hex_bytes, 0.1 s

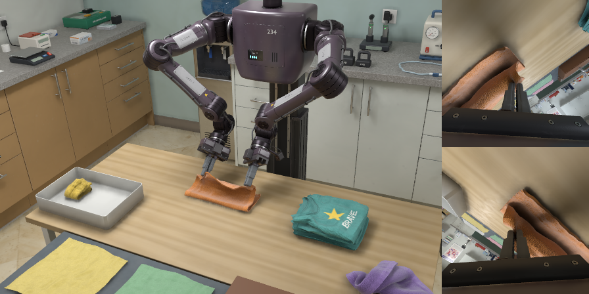R -105 918 1503, -36 64 -67, 83 55 8, 4. L 48 913 1420, -37 63 -68, 41 -55 -73, 3. Base. Camera 985, -2 47 88, 100 5 0

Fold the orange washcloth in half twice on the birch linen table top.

83283D80D8357CA802F6983F7BD8117C97C67FEF79800800800
